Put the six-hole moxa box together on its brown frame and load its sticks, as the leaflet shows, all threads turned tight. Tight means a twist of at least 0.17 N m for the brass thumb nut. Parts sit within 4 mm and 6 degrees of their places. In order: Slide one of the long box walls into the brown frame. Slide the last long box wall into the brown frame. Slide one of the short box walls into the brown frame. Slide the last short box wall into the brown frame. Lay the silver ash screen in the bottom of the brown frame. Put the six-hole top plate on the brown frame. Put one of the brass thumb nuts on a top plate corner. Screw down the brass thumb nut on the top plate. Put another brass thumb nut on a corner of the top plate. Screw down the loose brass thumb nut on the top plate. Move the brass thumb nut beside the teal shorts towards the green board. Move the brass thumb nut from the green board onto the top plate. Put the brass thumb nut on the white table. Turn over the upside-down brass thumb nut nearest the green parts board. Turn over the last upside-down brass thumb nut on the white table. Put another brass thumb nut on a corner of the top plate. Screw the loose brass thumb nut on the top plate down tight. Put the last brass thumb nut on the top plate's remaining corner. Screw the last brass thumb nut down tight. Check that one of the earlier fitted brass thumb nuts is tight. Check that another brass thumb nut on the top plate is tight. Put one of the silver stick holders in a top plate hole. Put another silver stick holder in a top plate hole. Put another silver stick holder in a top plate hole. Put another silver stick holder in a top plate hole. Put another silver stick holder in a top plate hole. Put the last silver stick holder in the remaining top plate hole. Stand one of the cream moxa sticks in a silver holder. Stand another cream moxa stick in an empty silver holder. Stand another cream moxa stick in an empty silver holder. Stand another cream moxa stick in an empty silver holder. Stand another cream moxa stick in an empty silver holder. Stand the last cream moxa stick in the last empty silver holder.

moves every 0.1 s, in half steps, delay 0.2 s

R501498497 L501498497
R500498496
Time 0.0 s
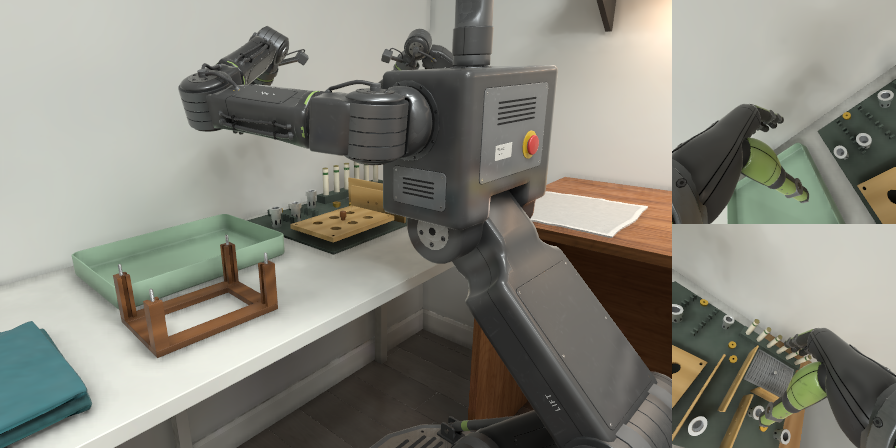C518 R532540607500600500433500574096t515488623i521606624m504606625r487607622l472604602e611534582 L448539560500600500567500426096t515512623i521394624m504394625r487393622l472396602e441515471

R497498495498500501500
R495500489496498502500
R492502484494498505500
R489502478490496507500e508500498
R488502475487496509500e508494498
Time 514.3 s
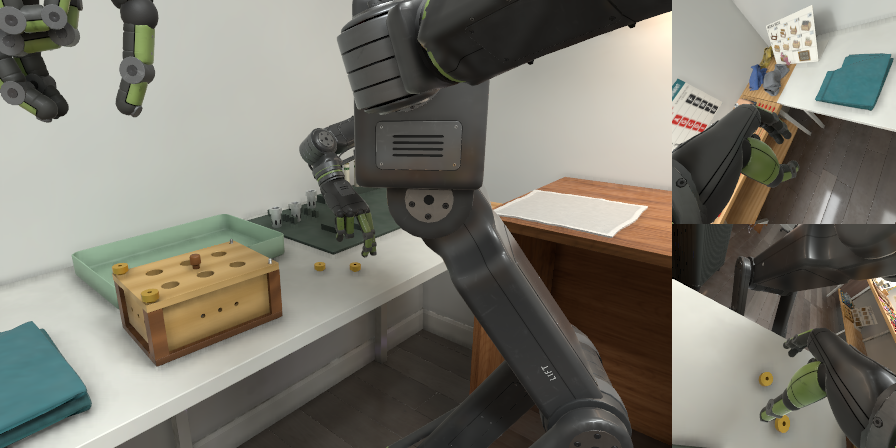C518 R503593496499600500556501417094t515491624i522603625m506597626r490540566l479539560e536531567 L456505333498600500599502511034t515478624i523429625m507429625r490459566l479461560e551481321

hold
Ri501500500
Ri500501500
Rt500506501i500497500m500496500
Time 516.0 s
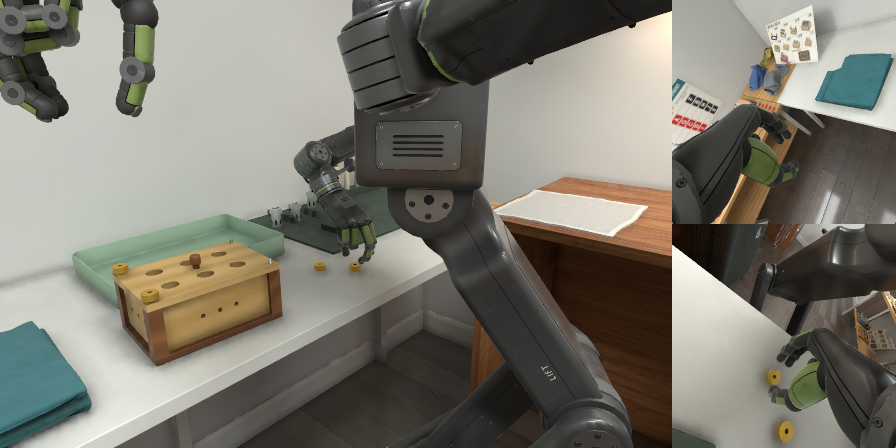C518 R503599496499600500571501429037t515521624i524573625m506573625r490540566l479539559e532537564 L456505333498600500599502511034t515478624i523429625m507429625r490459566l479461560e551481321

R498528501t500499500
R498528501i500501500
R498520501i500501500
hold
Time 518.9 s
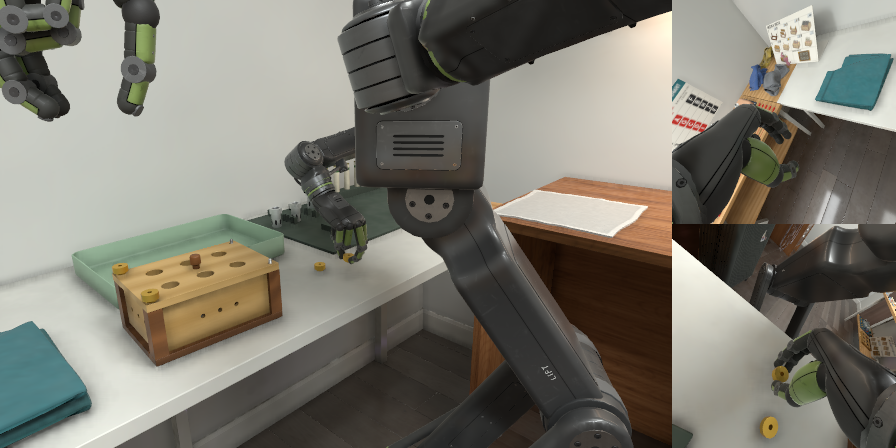C518 R499597490499600499576500435016t514530624i524561626m506562625r490541558l479540552e524543560 L456505333498600500599502511034t515478624i523429625m507429625r490459566l479461560e551481321

R447454433499474498500r500501499l500501499e390510434
R447454433500472500500e384486437
R447456433498472501500e384464437
R447460433498472501500e393454432
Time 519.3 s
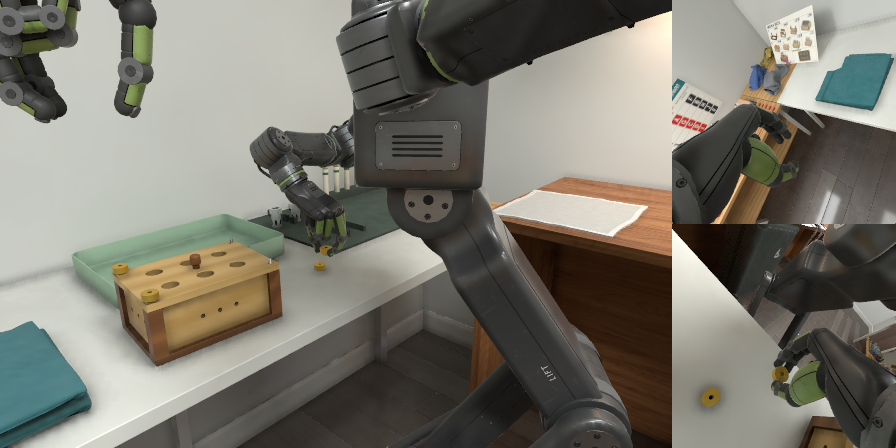C518 R487586475500600499588500452016t514530624i524561626m506562625r490541557l478541551e501549546 L455505332498600500599502511034t515478624i523429625m507429625r490459566l479461560e551481321

R445462433500472500500e402448423
R444466432500472500500e411438419
R446470431498472501500e419426417
R457486443498476501500e445448429
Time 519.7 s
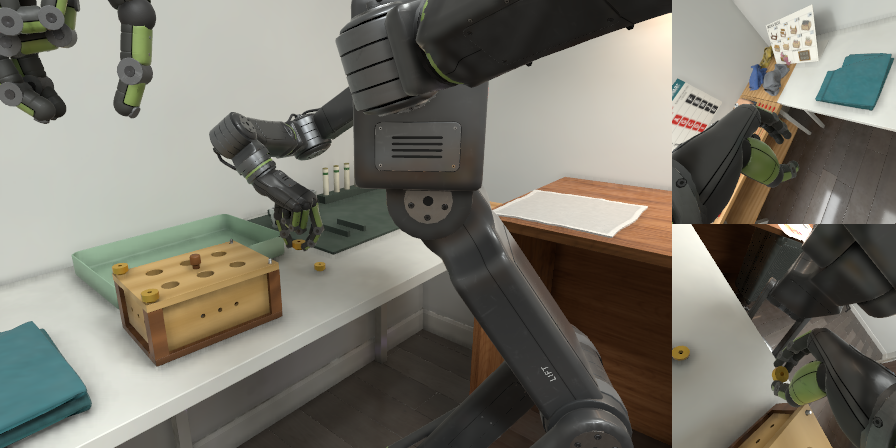C518 R475577459500600499596500473016t514530624i524561626m506562625r490542556l478542551e477540531 L455505332498600500599501511034t515478624i523429625m507429625r490459566l479461560e551481321

R468502462498484501500e471478445
R484506481498492501500
R496502495
hold
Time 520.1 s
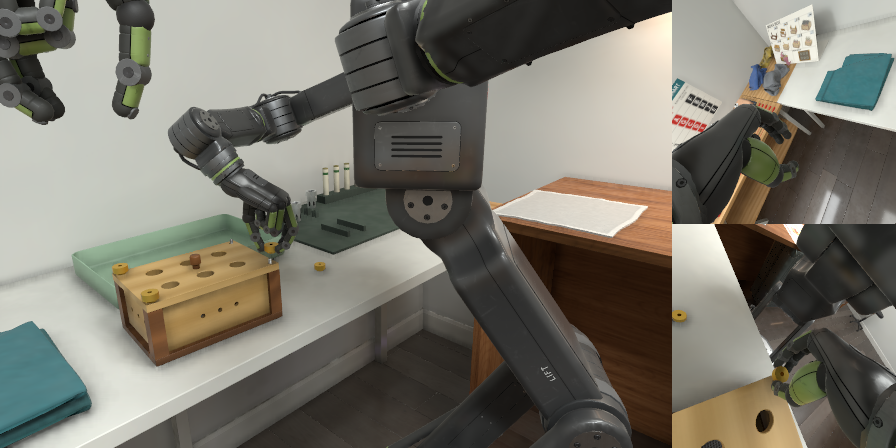C518 R466574446500600499599500490016t514530624i524561626m506562625r490542556l478542551e465529515 L455505332498600500599501511034t515478624i523429625m507429625r490459566l479461560e551481321

hold
R503500501501500502500
R504502500
R504504500
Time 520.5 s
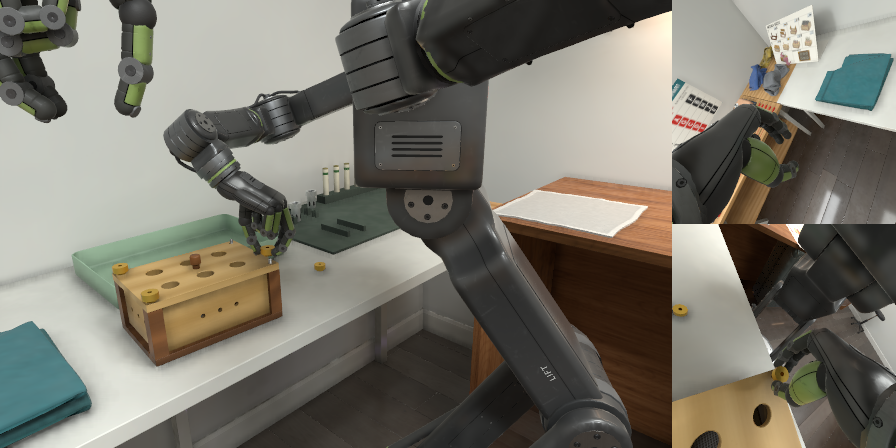C518 R465575446500600498600500491016t514530624i524561626m506562625r490542556l478542551e465529514 L455505333498600500599501511034t515478624i523429625m507429625r490459566l479461560e551481321

R503508501
R501508502t504519494r500501499
R501508502
R501506502
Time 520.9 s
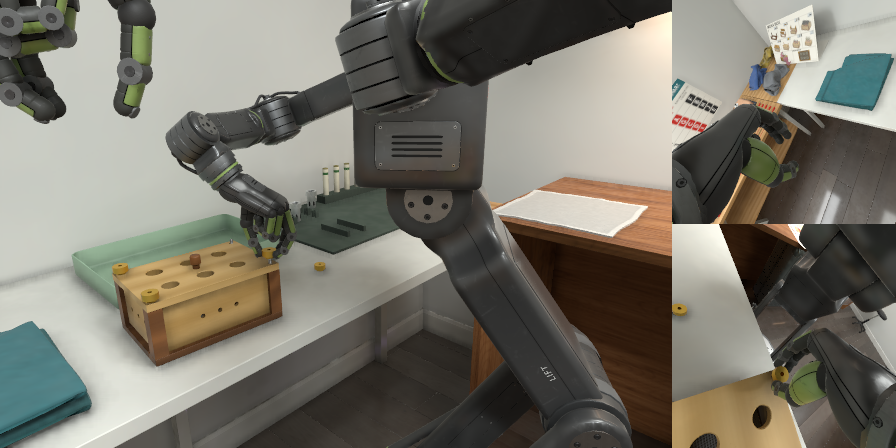C518 R466576445499600499600501491016t514530624i524561626m506562625r490542556l478542551e465530514 L455505332498600500599502511034t515478624i523429625m507429625r490459566l479461560e551481321

R501506502
hold
hold
R500500500500526500500
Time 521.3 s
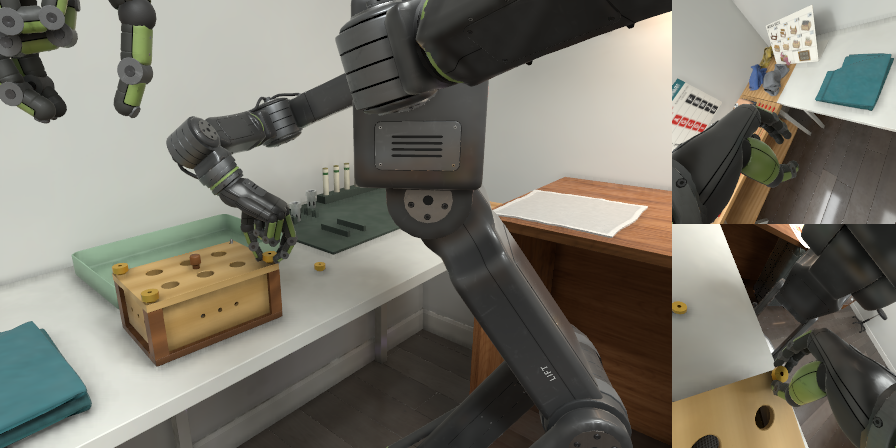C518 R466578445499600499600501491016t515530624i525561626m506561624r490543555l478542551e465531514 L455505333498600500599502511034t515478624i523429625m507429625r490459566l479461560e551481321

R500500500500556500500
R501500502500574500500
R501502502500584500500t503518495
R500500500498586501500e540512567
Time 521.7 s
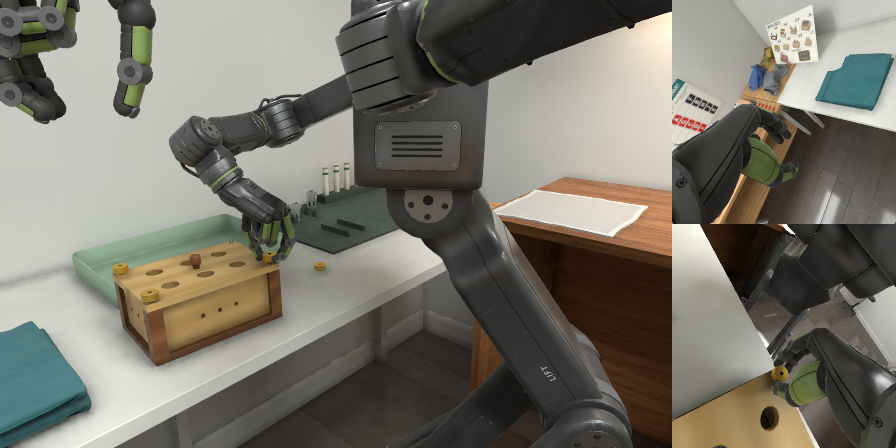C518 R465578445499600499596500471016t515530624i525561626m506561624r490543555l478542551e467532518 L455505332498600500599502511034t515478624i523429625m507429625r490459566l479461560e551481321

R500500500498586501500
R498502501498588501500
R498502501498588501500
R498500501500588500500
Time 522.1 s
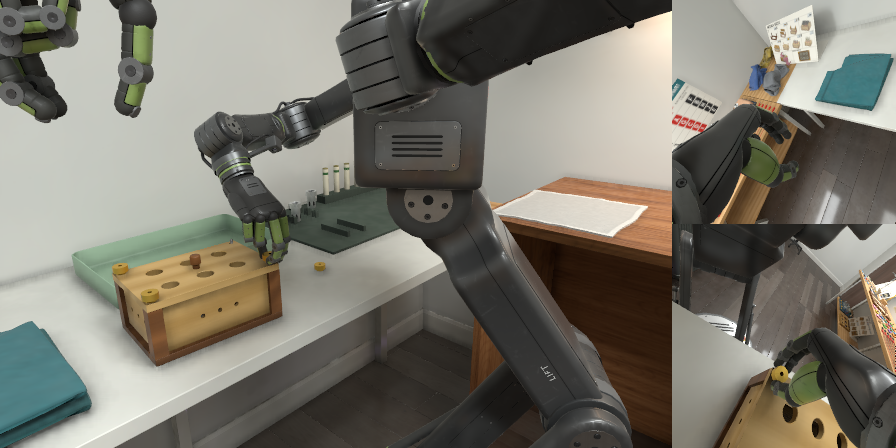C518 R465578445499600499560500420016t515529624i525561625m506561624r490543555l478542551e475535532 L455505333498600500599502511034t515478624i523429625m507429625r490459566l479461560e551481321

R498500501500588500500
R498502501498586501500m500495498
R498500501498586501500
R498500501500578500500
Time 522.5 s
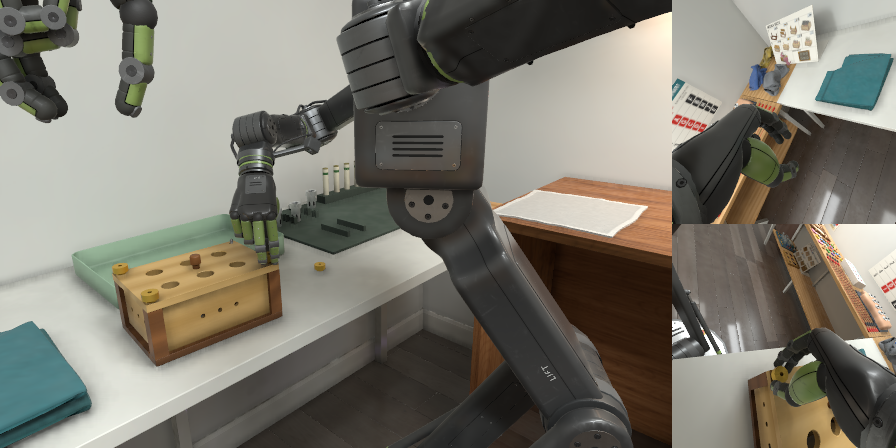C518 R465578445500600499498499400016t515529625i525561625m506561624r490543555l478542551e484538541 L456505333498600500599502511034t515478624i523429625m507429625r490459566l479461560e551481321

R498500501501566502500
R498500501501540502500
hold
hold
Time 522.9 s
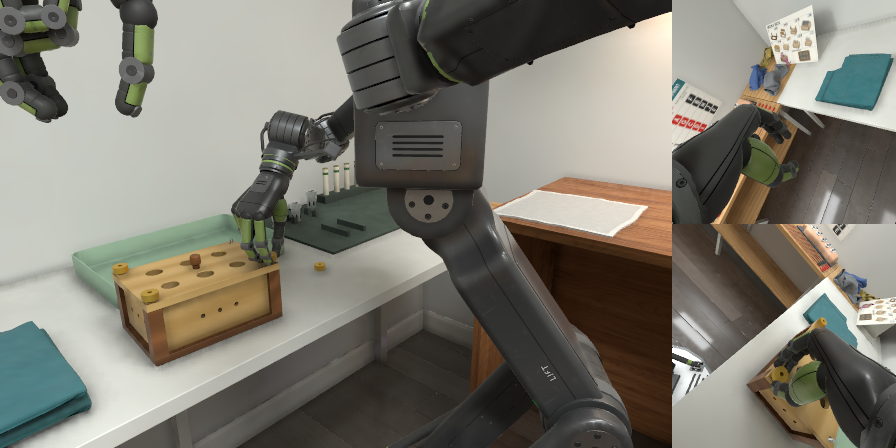C518 R465578446500600498444499417016t515529625i525560625m506561624r490543555l478542551e490546541 L456505333498600500599502511034t515478624i523429625m507429625r490459566l479461560e551481321

hold
R501498502500492500500t502510498i499495499m500497499
R502498504500482500500t500499500i500499500m500499500
R502498504500458500500t500498500i500502500m500502500
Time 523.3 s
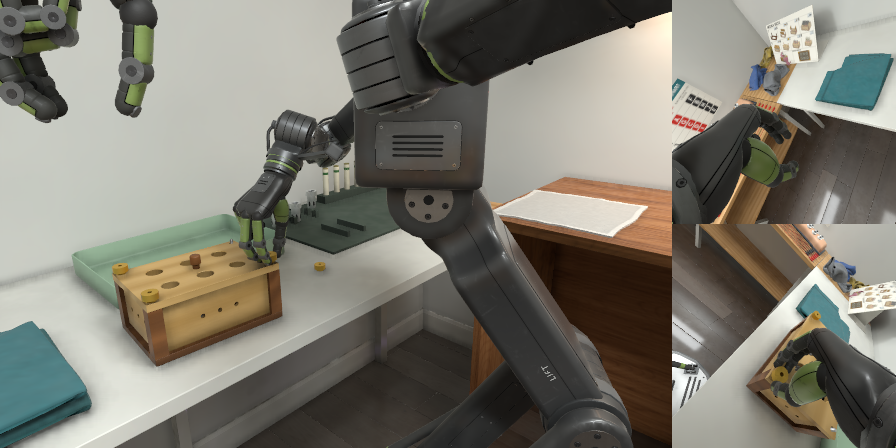C518 R465578446500600498439498421016t515529625i524560625m506561624r490543555l478542551e491547540 L456505333498600500599502511034t515478624i523429625m507429625r490459566l479461560e551481320

R502498504500432500500t500496500i500504500m500504500
R502498504500414500500t500494500i500508500m500508500r500499502l500499501
R500498504500406500500t500496500i499508500m500508500r500498506l501497503
R499498503499404498500t500499499i499505499m500504500r500499504l501498505
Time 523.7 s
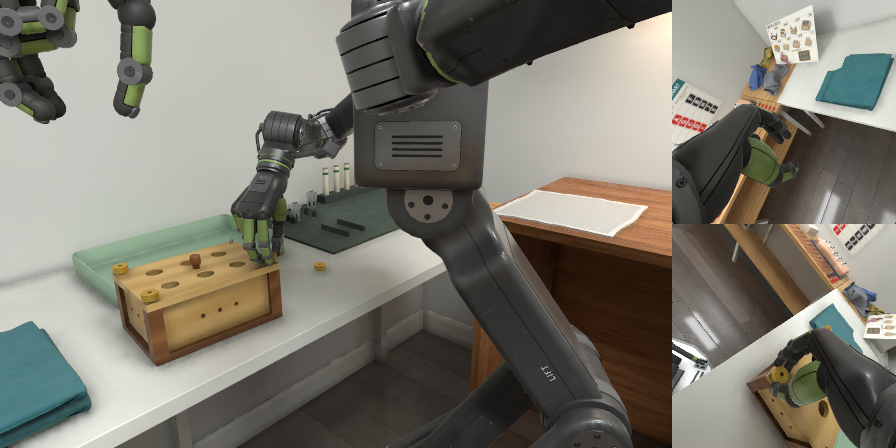C518 R465577446500600499466499406022t515526625i525563626m506564625r490543555l478542551e488541543 L455505332498600500599502511034t515478624i523429625m507429625r490459566l479461560e551481321

R498498501497402499500r500499503e454486456
R498498501497402499500t500501500r500499505l500500502
R498498501500402500500l500500503
R500498500500402500500i500499500r500500504
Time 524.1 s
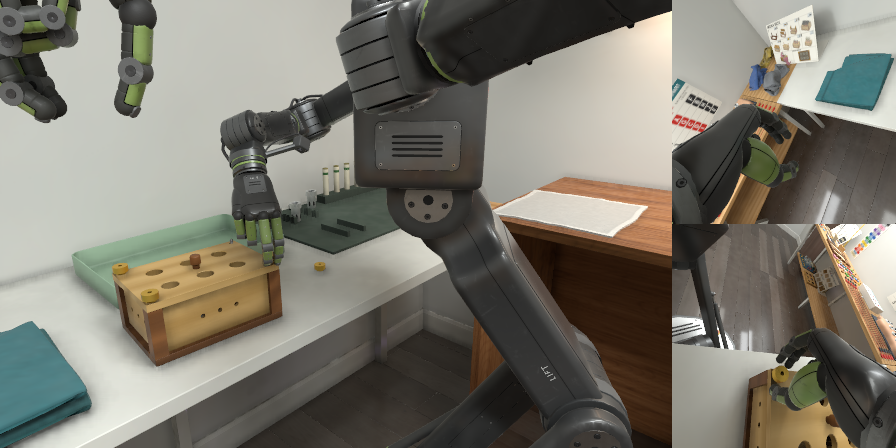C518 R465577446500600499536499407032t515523624i524570625m506570625r490541560l479539555e479534538 L455505332498600500599502511034t515478624i523429625m507429625r490459566l479461560e551481321

R501498502500404500500t500505500i500496501m500495501l500500503
R501500502500410500500t500506500i500490501m500491501r500500501
R501502502501422502500i500496500m500495500
R501500502501448502500t500505500i500494500m500495500
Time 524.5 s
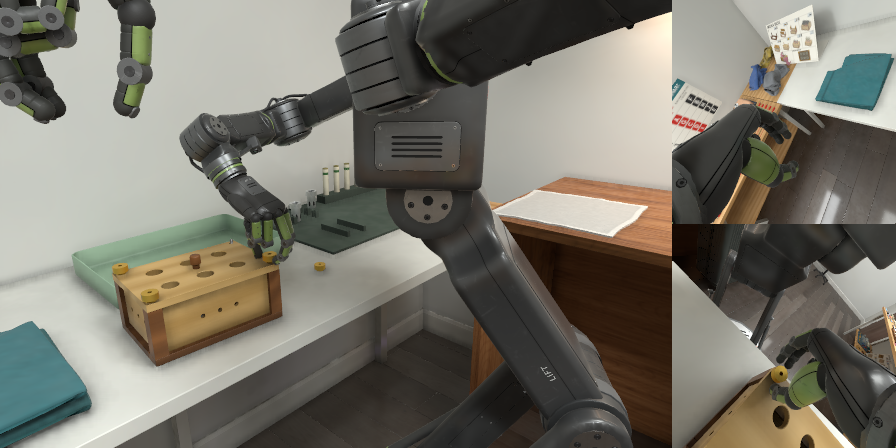C518 R465577445500600498593499463027t515526625i524568626m506567626r490540566l478539559e467531519 L455505332498600500599501511034t515478624i523429625m507429625r490459566l479461560e551481321

R499498503500474500500t500502499i500496499m500498499
R499500503500498500500t500508497i499493498m500495498r500500498l501500499e496492495
R499500503501520502500t501514495i498491497m500492496r500500497l501500497
R499498503501550502500t501516495i498490497m500492496
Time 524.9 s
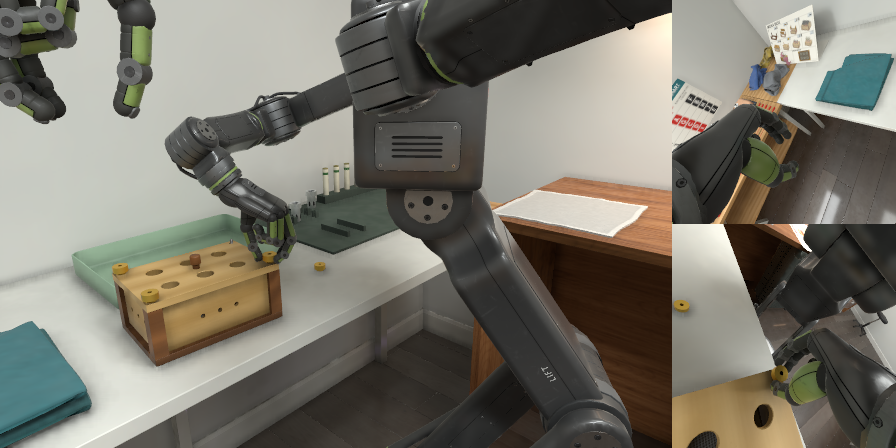C518 R465578445500600498600500495019t515529625i524563626m506563626r490540566l478539559e465530513 L455505332498600500599502511034t515478624i523429625m507429625r490459566l479461560e551481321

R499498503500580500500r500500497l501500497
R499498503500594500500m500492497r500500497
R499498503500600500500l500501498e545512578
R501498502498602501500t503515496r500500497l500500498
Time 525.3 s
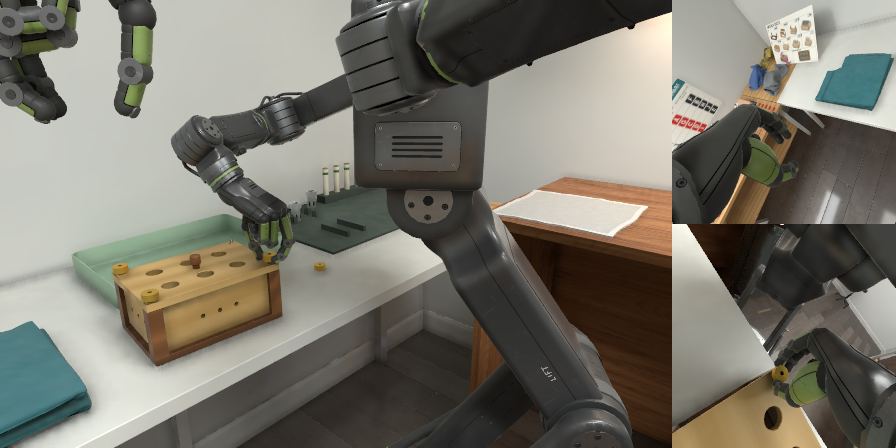C518 R465578445500600499592500461017t514531624i524562626m506562625r490540563l479539556e468531521 L455505332498600500599501511034t515478624i523429625m507429625r490459566l479461560e551481321

R501498502498602501500
R501498502498602501500r500501497l500501498
R501498502500600500500
R501498502499600498500
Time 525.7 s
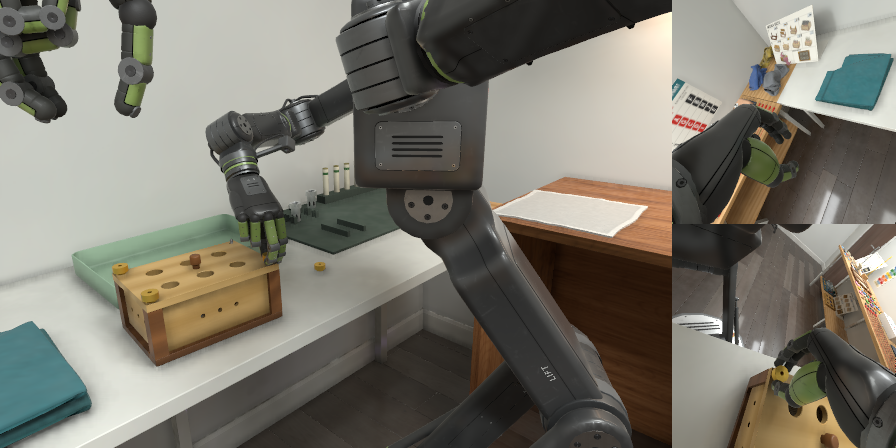C518 R465578446499600499541499409017t515530624i524562626m506562625r491540559l479540554e478534537 L455505333498600500599502511034t515478624i523429625m507429625r490459566l479461560e551481321

R503498501498596501500r499501499l500501499
R503498501498586501500
R503496501498570501500
R503496501498542501500r500501499
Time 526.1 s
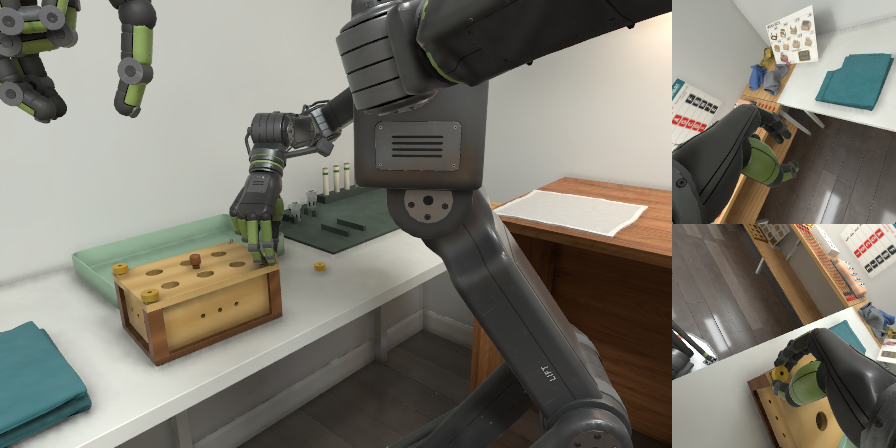C518 R465578446500600499462499408017t515530624i524562626m506562625r490541557l478541552e488541543 L455505333498600500599502511034t515478624i523429625m507429625r490459566l479461560e551481321

R501496502498516501500
hold
hold
hold
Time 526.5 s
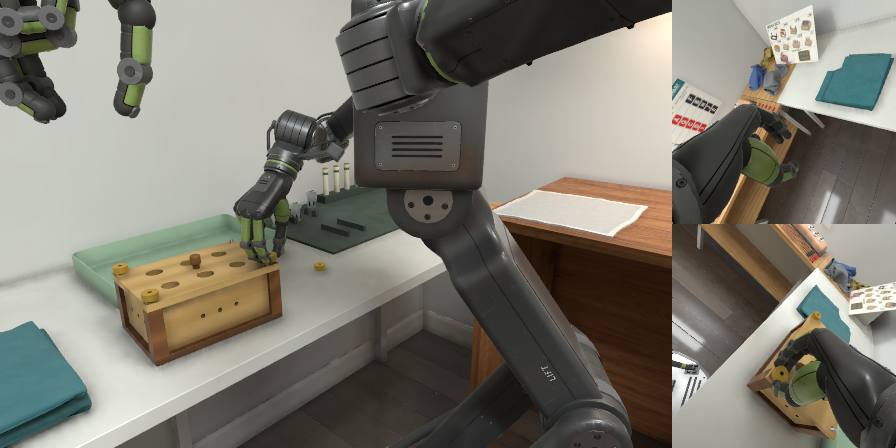C518 R465578446500600498439498420017t514530624i524562626m506562625r490542556l478542551e490545541 L455505332498600500599502511034t515478624i523429625m507429625r490459566l479461560e551481321

hold
R503496501
R503494501
hold
R503496501500500500500
R503496501
Rt503513496i499493497m500493497r500501500
R503496501500494500500t501505499i499497499m500497499
R501494502500484500500t500499500i500501500m500501500r500499500
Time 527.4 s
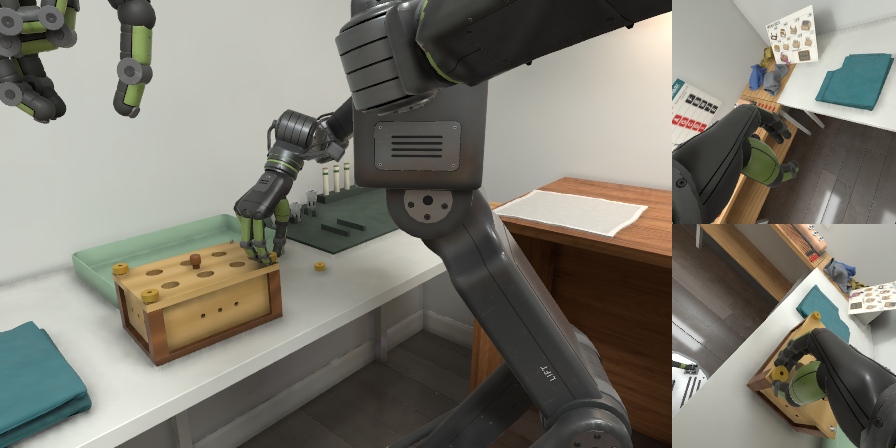C518 R466577446500600498439498420017t515530624i524562626m506562625r490542556l478542551e490545541 L455505333498600500599501511034t515478624i523429625m507429625r490459566l479461560e551481321

R501494502500462500500t500497500i500503500m500503500r500499500
R501496502500436500500t500495500i500504500m500505500
R500498504500416500500t500494500i500507500m500507500r500499502l500499503
R497498504500408500500t500496500i500505500r500499506e463456493
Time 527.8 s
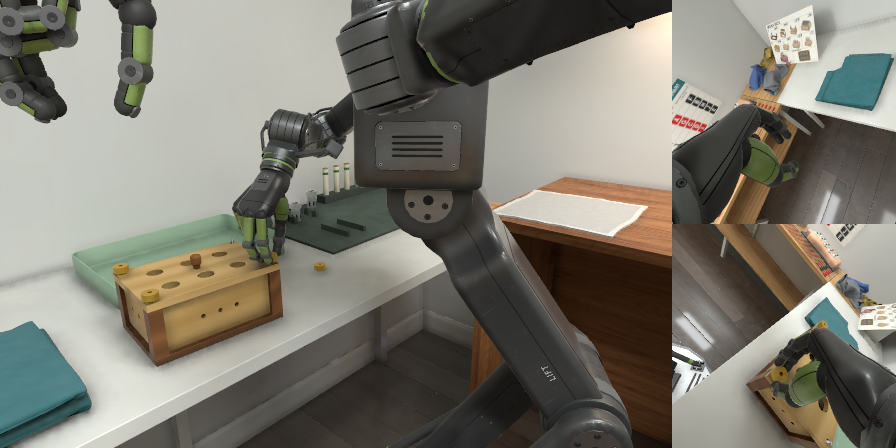C518 R466577445500600498458498409022t515528624i524565626m506565626r490542556l478542551e489542543 L455505333498600500599502511034t515478624i523429625m507429625r490459566l479461560e551481321

R496498502499404498500t500499500m500502500l501497504
R496500502499404498500i499500500l501498503
R498500501500404500500r500500502l501499503
R501498502500402500500r500500502
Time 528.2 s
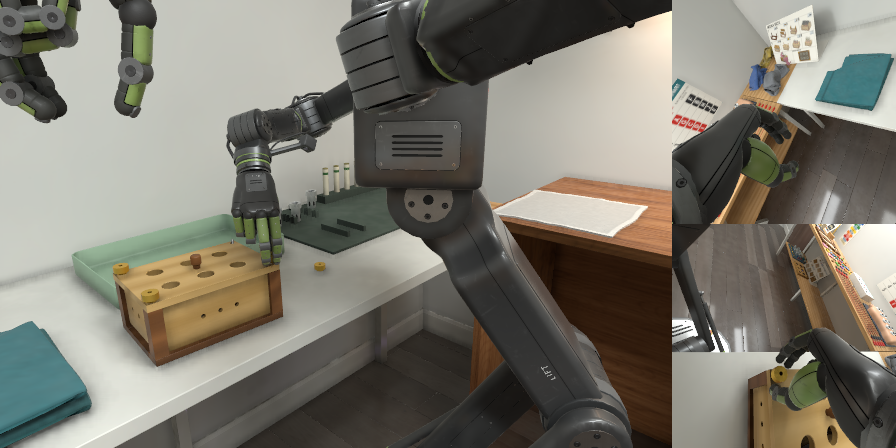C518 R465577446500600499526499403032t515524624i524570626m506570626r490541562l479539555e481532541 L455505332498600500599502511034t515478624i523429625m507429625r490459566l479461560e551481321

R501498502500402500500r500500502l500500502
R501500502500404500500t500505500i500495500m500494500r500500503l500500502
R498500501500410500500i500494500
R498500501500420500500i500494500m500494500
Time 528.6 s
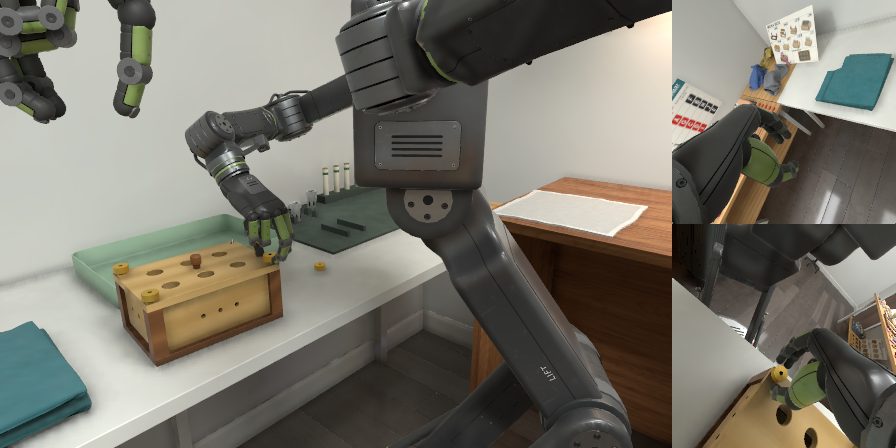C518 R465577445499600499584500446031t515524624i523570626m506570626r490541564l479539558e470530528 L455505332498600500599502511034t515478624i523429625m507429625r490459566l479461560e551481321

R501500502500446500500t500504500i500499499m500499499
R501500502500472500500t500504500i500500499
R500500504501496502500t500504500
R500500504501516502500t500504498i500495499m500495499r500500499
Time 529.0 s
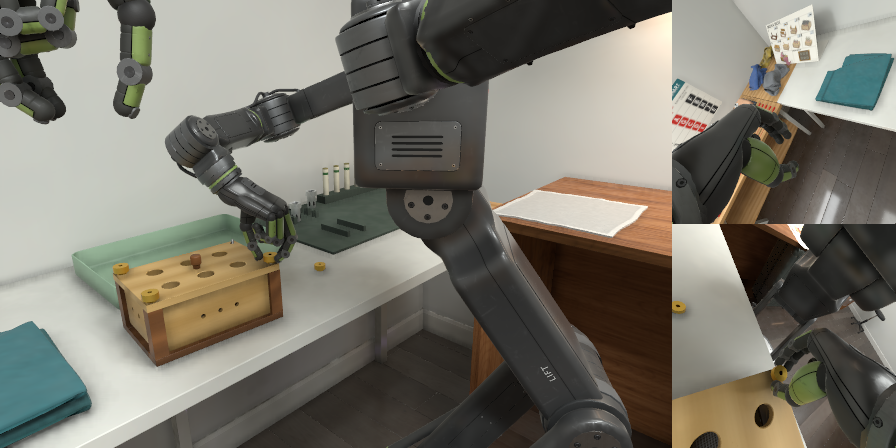C518 R465577445500600498600500493020t515530624i524565625m506565625r490541566l479539559e464528514 L455505332498600500599502511034t515478624i523429625m507429625r490459566l479461560e551481321

R502500504500548500500t501510497i499492499m500492498r500500497l500501498e513504536
R501500502500578500500t502513496i499490498m499490497l501500497
R499498503500594500500t503515495r500500497l501500497
R499498503500598500500r500500497l501501498
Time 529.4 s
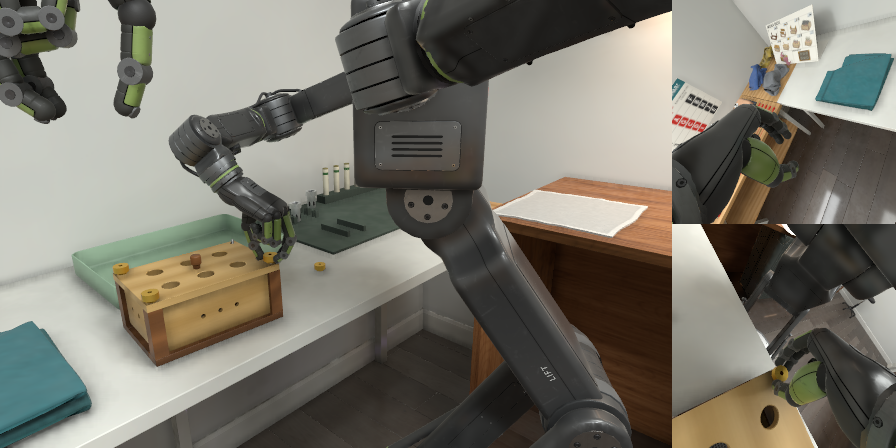C518 R465577445499600499596500470018t514531624i524563625m507564625r490541564l479539558e465529517 L455505332498600500599501511034t515478624i523429625m507429625r490459566l479461560e551481321

R499498503498600501500m500492497r500500497l500500498e547506577
R501500502498602501500r500500497l500500498
R501498502498600501500r500500497l500500498
R501498502498598501500
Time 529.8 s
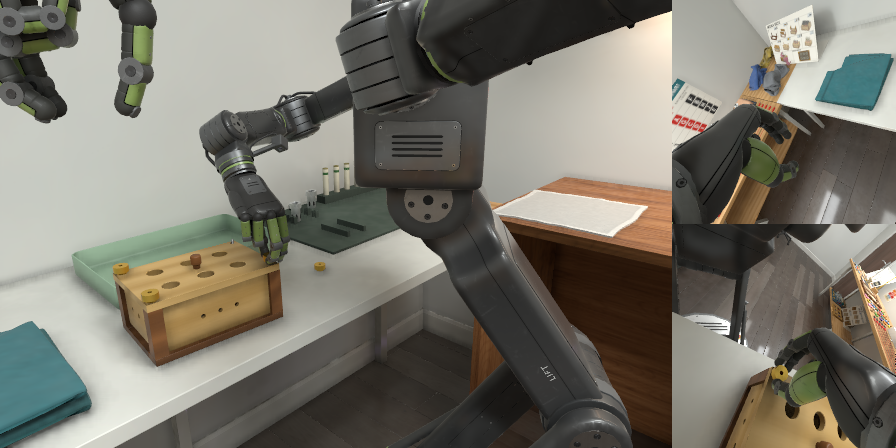C518 R465577446499600499551500414016t515532624i524563625m506563625r490540561l479539555e474531533 L455505333498600500599502511034t515478624i523429625m507429625r490459566l479461560e551481321

R503498501497596499500r500501497l500501498e550542525
R503498501499596498500e549564505
R501498502500590500500
R500498500501574502500r499501499l500501499
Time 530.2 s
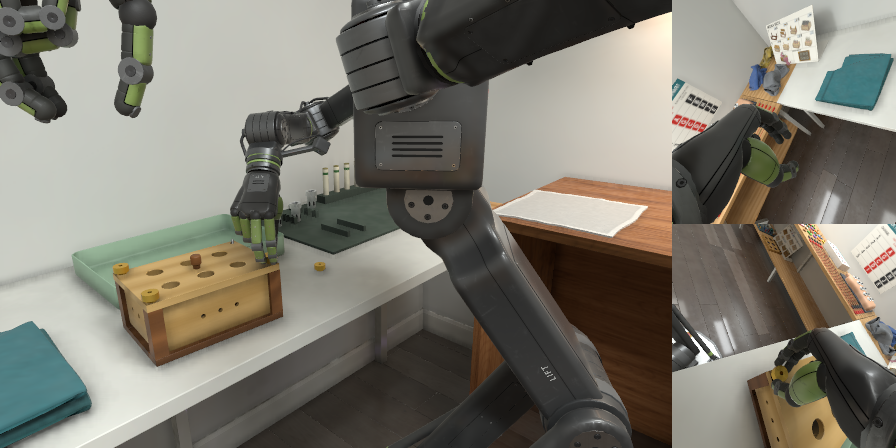C518 R466577446500600498472499404017t515531624i524563625m506563625r491541557l479540552e487539543 L455505333498600500599502511034t515478624i523429625m507429625r490459566l479461560e551481320

R500496500498546501500
R500496500498518501500
hold
hold
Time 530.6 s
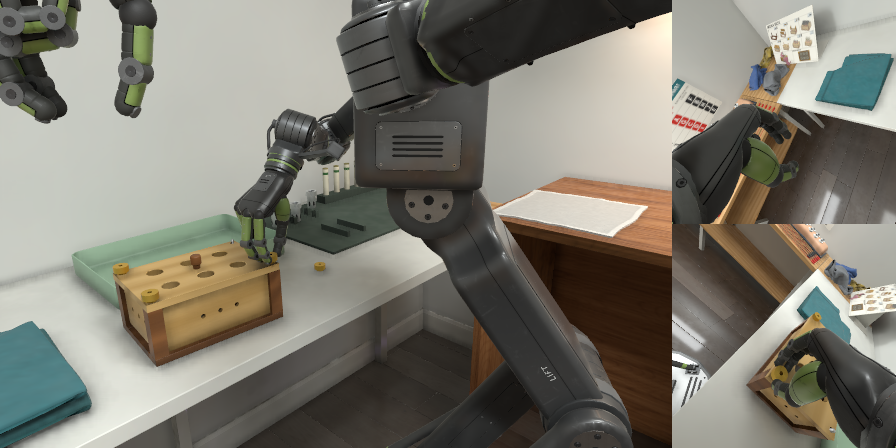C518 R466577446500600497439498420017t515531624i524563625m506563625r490542556l478541551e491546541 L456505332498600500599502511034t515478624i523429625m507429625r490459566l479461560e551481321

R500498500500492500500t502513496i498494498m500494498r500501499
R500498500500482500500t501505499i499497499m500497499
R500496500502458499500t500499500i500501500m500501500r500499500
R501496502502432499500t499498500i501503500m500503500r500499500
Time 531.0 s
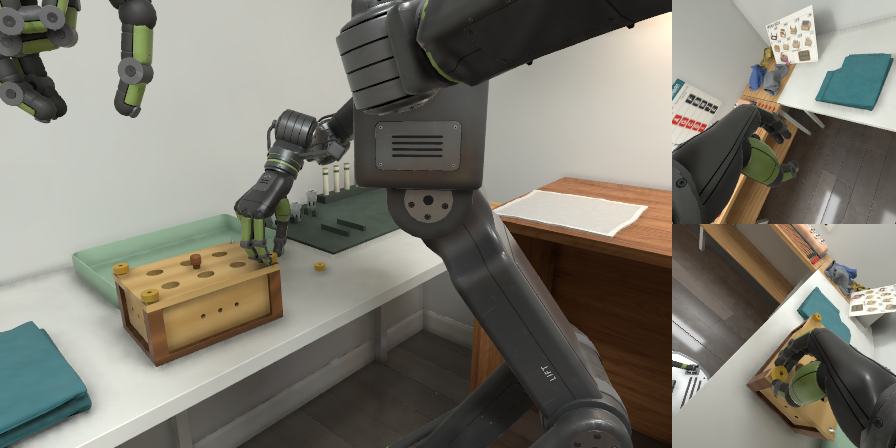C518 R466577445499600498442498418017t515531624i524563625m506562625r490542556l478541551e491546541 L455505333498600500599502511034t515478624i523429625m507429625r490459566l479461560e551481321

R501498502500414500500t499496500i501505500m500505500
R499498503498408501500t499495500i500506500m500506500r500499502l500500502
R499498503497404499500t500496500r500499506l500499503
R499500503499402498500i499502500r500500505l501498506
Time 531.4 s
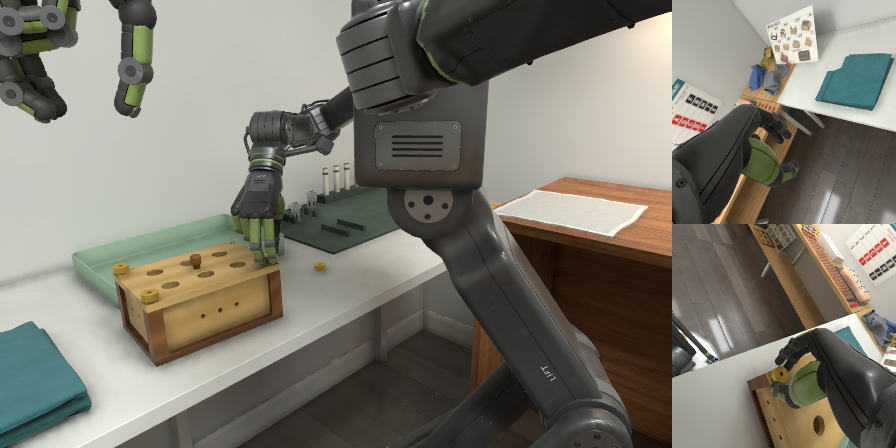C518 R466577445499600499491499400025t515527624i525567625m506567625r490541556l478541551e485537543 L455505332498600500599502511034t515478624i523429625m507429625r490459566l479461560e551481321

R498500501500402500500r500500503
R500498500500402500500r500500502l500500503
R501498502500404500500r500500502l500500502
R501500502500404500500t500504500i500494500m500495500r500500504l500500502
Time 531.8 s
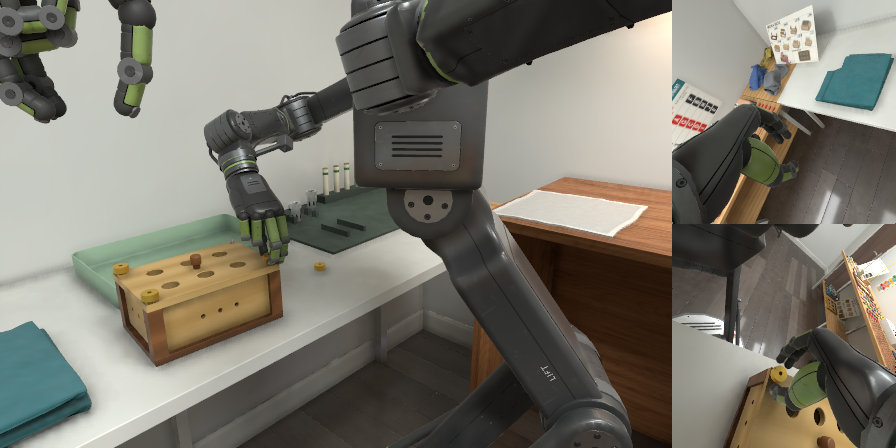C518 R465577445499600498560499420031t515524624i524570625m506570625r490541562l479539557e475531535 L455505332498600500599502511034t515478624i523429625m507429625r490459566l479461560e551481321

R501500502500410500500t500509500i500490500
R500500500500422500500t500504500i500495500m500495500
R501500502502448499500t500503500i500499500m500495500
R499500503503476501500t500500499i500498500m501500500
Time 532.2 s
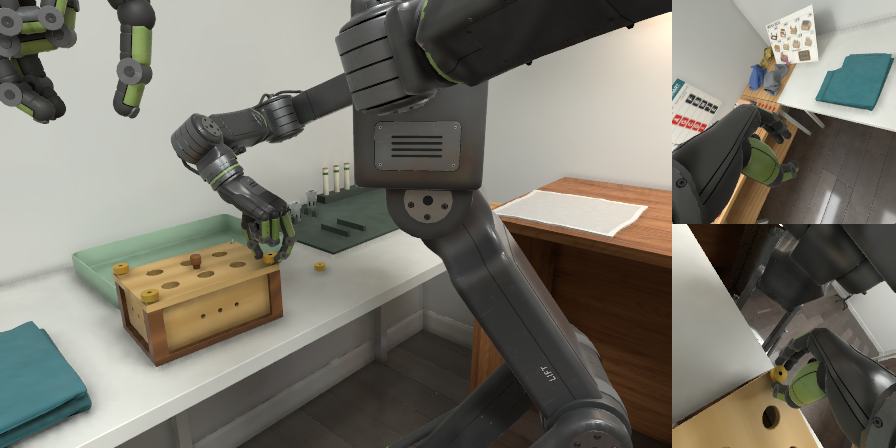C518 R465577445500600498597500478021t515529624i524564626m506566625r490541566l478539559e466529519 L455505332498600500599502511034t515478624i523429625m507429625r490459566l479461560e551481321

R499500503501498502500t500507499i499494499m500498499r500500499
R501500502500518500500t501511497i499492498m500496498r500500497l501500497
R502500504500550500500
R502500504500580500500t502511497i499492498m500495498r500500497e527510565
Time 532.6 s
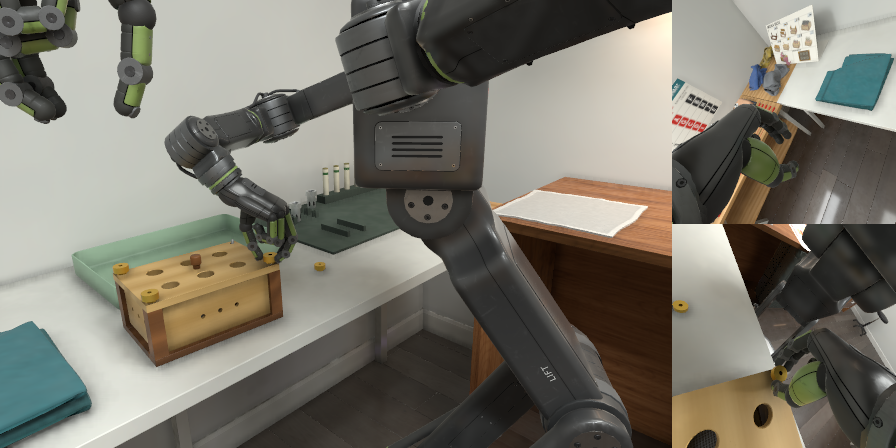C518 R465577445500600499600500492019t515530624i524564626m506564625r490541565l478539559e464528513 L455505332498600500599502511034t515478624i523429625m507429625r490459566l479461560e551481321

R501500502500594500500r500500497l501500498
R501498502500598500500t502513497i499492498m500494498l500500498
R502498504498600501500t503514496i498491497r500500497l500500498
R502500504498600501500t503516495i498490497m500493498l500500498
